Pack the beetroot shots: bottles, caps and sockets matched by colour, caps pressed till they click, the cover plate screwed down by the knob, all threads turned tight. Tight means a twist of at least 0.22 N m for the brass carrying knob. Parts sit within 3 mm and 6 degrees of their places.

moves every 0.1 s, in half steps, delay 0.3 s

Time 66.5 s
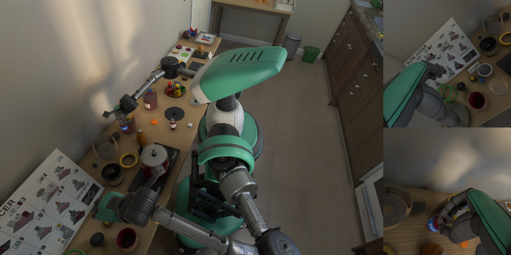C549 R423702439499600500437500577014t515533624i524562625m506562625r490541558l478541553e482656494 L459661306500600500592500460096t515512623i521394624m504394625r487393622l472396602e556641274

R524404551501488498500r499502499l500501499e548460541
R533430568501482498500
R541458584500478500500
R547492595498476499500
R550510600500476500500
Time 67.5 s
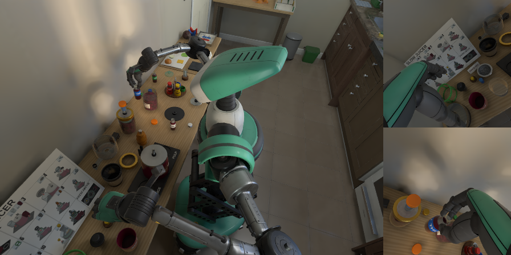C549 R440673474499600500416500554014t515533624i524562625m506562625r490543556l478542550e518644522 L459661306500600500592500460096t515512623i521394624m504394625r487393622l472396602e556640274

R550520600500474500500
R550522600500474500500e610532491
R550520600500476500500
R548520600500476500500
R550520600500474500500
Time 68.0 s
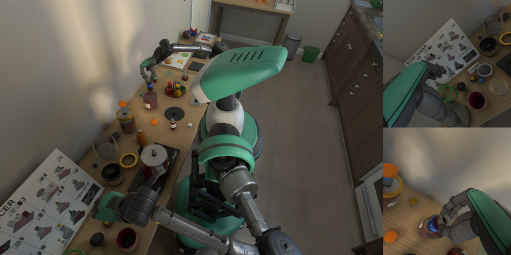C549 R453678499500600500406500534014t515533624i524562625m506562625r490543556l478542550e551653527 L459661306500600500592500460096t515512623i521394624m504394625r487393622l472396602e556640274

R550520600500474500500e556520480
R550520600502474501500e539520484
R548522600502474501500e524516488
R548522600503474499500e514512493
R550520600503476499500e503510497
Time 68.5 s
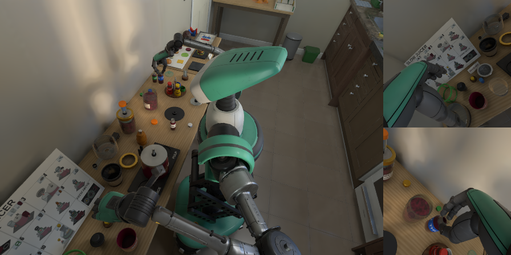C549 R466684525500600499401500512014t515533624i524562625m506562625r490543556l478542550e571659522 L459661306500600500592500460096t515512623i521394624m504394625r487393622l472396602e556641274

R550520600501476498500t500514496e492504503
R548526600500474500500e484502507
R546536594502476501500e476500512
R537560574503480499500e479504509
R526582552503486499500
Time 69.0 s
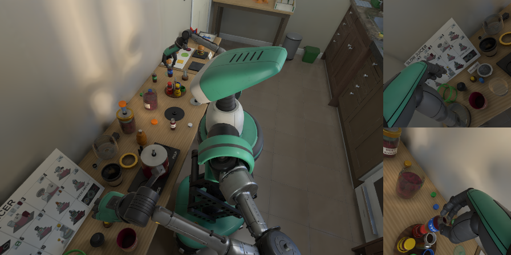C549 R479690551500600499401500489014t515533624i524562625m506562625r490543556l478542550e574662520 L459661306500600500592500460096t515512623i521394624m504394625r487393622l472396602e556641274

R519590534502492501500
R514582523500494500500
R507564514
R503548508
R503526503
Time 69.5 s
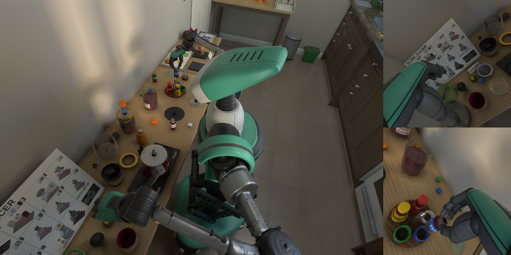C549 R487707569500600499403500474014t514533624i524561625m506562625r490543556l478542550e570663522 L459661306500600500592500460096t515512623i521394624m504394625r487393622l472396602e556640274

R502508501502500501500t502514495m500492497
hold
hold
hold
R501506498
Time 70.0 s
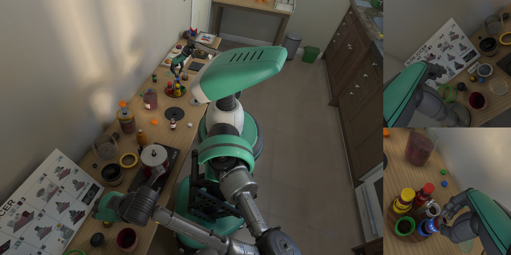C549 R488718571500600499404500472014t514533624i524561625m506562625r490543556l478542550e569664522 L459661306500600500592500460096t515512623i521394624m504394625r487393622l472396602e556640274

R502514496
R502520496
R501522498
R500524500
R500524500
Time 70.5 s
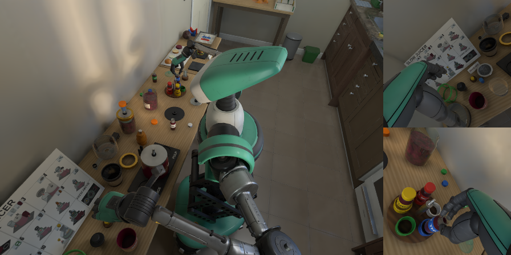C549 R488719570500600500404500472014t514533624i524561625m506562625r490543556l478542550e569664522 L459661306500600500592500460096t515512623i521394624m504394625r487393622l472396602e556640274

R500518500
R500512500
R500506500
hold
hold
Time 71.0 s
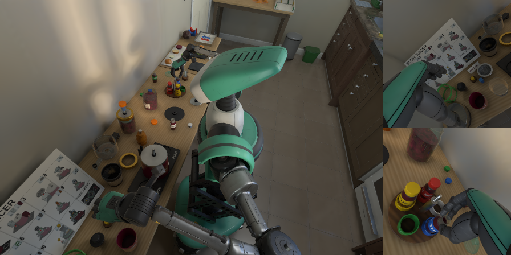C549 R488725570500600500404500472014t514533624i524561625m506562625r490543556l478542550e569665522 L459661306500600500592500460096t515512623i521394624m504394625r487393622l472396602e556640274

Rt502511497i499494498m500494498
Rt501504499i500498499m500498499
Rt500499500i500501500m500501500
Rt500499500i500501500
Rt500498500i500502500m500502500
Rt500498500i500503500m500503500
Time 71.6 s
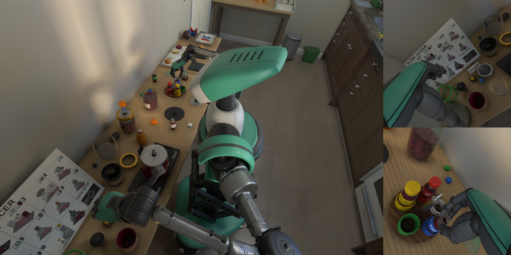C549 R488726570500600500404500472014t515532624i524561625m506562625r490543556l478542550e568665522 L459661306500600500592500460096t515512623i521394624m504394625r487393622l472396602e556640274

Rt500494500i500506500m500506500r500499501l500499501
Rt500494500i500506500m500506500r500499502l501497503
Ri500505500r500498506l500499504
Rr500499504l501498506
R500498500r500498507
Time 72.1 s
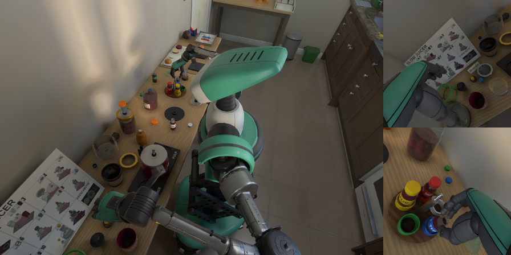C549 R488726570500600500404500472022t515528624i524565625m506566625r490543556l478542551e568665522 L459661306500600500592500460096t515512623i521394624m504394625r487393622l472396602e556640274

R500484500r500499505l500500503
R497466501t500497500i500503500m500503500r500499504l501500502
R483456504500504500500t500495500i500504500m500504500l501500502
R463456511500512500500r500500501
R438464520500520500500
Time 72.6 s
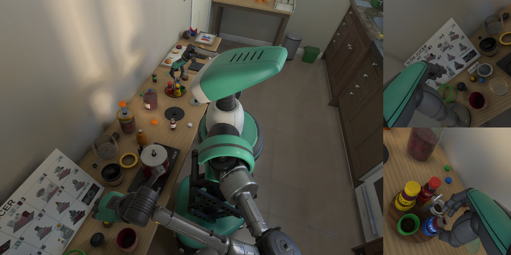C549 R488725570500600500404500472031t515524624i524570625m506570625r490540564l478539557e569665522 L459661306500600500592500460096t515512623i521394624m504394625r487393622l472396602e556640274

R418476527500528500500
R407490531500532500500
R405498532500534500500
R405506530500534500500
R408512529502532501500
